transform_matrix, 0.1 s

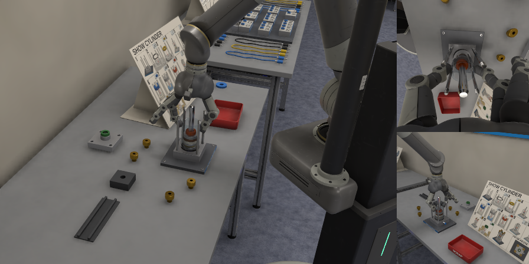R 390 277 122, 2 2 -100, 72 70 3, 50, tips 0 -38 176, 30 110 168, 0 35 178, -30 112 168. Base. Camera -653 909 824, 72 -46 -51, -51 -86 6
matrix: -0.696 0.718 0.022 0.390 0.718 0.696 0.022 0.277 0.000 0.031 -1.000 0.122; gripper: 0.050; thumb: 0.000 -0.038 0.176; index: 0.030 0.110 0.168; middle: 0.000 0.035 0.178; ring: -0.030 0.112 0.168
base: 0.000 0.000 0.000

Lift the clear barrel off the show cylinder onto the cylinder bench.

matrix: -0.696 0.718 0.022 0.390 0.718 0.696 0.022 0.277 0.000 0.031 -1.000 0.133; gripper: 0.035; thumb: 0.000 -0.022 0.172; index: 0.030 0.102 0.173; middle: 0.000 0.012 0.172; ring: -0.030 0.105 0.171
